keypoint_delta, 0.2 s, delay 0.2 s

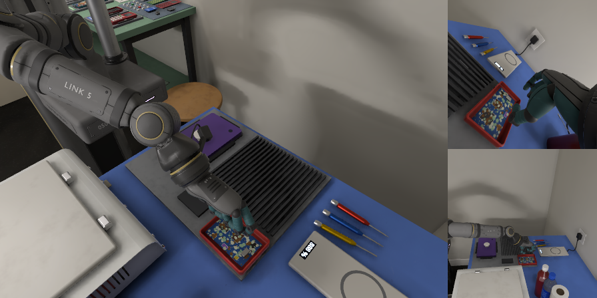R 1 424 230, 14 98 -12, 73 -18 -66, 23, tips 14 15 91, 13 64 92, 5 37 62. Base. Camera 501, -2 71 70, 100 3 0

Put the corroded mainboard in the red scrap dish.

R466434536464498534477511516t499493501i499506500m500500500 B500500500
